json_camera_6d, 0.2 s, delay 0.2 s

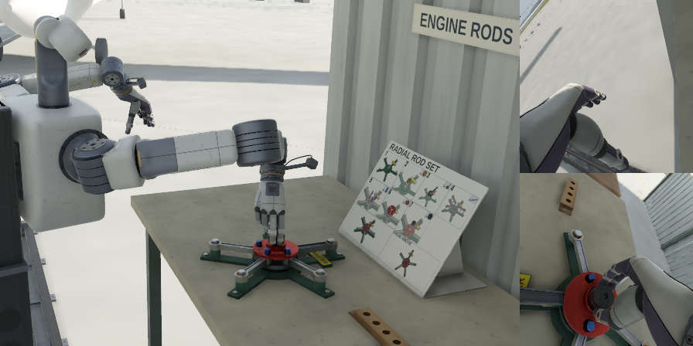R 41 160 1755, -3 95 32, -2 32 -95, 34, tips 14 22 124, 24 71 125, 6 70 125, -10 41 57, -22 41 51. L -392 -151 2275, -3 95 32, -52 26 -82, 96, tips 15 12 123, 21 -106 124, 4 -106 125, -13 -107 122, -28 -104 102. Base. Camera 796, 3 -95 -32
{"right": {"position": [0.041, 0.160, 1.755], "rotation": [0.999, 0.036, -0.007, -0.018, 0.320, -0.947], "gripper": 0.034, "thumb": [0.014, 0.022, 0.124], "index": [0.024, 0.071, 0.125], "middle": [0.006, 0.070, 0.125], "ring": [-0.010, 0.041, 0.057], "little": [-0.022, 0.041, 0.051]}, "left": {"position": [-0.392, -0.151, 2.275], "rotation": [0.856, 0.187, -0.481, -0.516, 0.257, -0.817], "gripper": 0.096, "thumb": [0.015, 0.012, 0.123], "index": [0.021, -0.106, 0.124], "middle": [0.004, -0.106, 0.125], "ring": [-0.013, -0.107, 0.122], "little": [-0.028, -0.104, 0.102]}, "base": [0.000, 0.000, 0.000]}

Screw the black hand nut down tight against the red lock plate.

{"right": {"position": [0.040, 0.160, 1.754], "rotation": [0.577, 0.282, -0.766, -0.816, 0.159, -0.556], "gripper": 0.019, "thumb": [0.017, 0.044, 0.119], "index": [0.023, 0.061, 0.123], "middle": [0.006, 0.061, 0.122], "ring": [-0.010, 0.043, 0.056], "little": [-0.022, 0.042, 0.051]}, "left": {"position": [-0.392, -0.151, 2.274], "rotation": [0.856, 0.187, -0.481, -0.516, 0.258, -0.817], "gripper": 0.096, "thumb": [0.015, 0.012, 0.123], "index": [0.021, -0.106, 0.124], "middle": [0.004, -0.106, 0.125], "ring": [-0.013, -0.107, 0.122], "little": [-0.028, -0.104, 0.102]}, "base": [0.000, 0.000, 0.000]}
